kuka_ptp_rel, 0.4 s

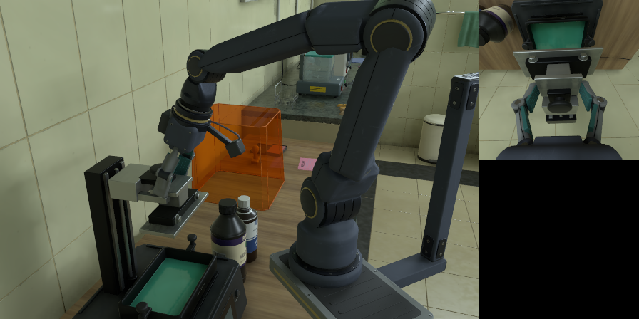R joints 3 -28 41 132 28 51 -24, 286 226 386, 23 26 -94, -73 68 0, 72. Camera -408 422 730, 83 -40 -39, -44 -90 -1

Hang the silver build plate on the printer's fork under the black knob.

PTP_REL {A1 2.85, A2 4.40, A3 4.55, A4 -3.45, A5 -2.22, A6 -1.82, A7 2.97}
GRIP(62.0)
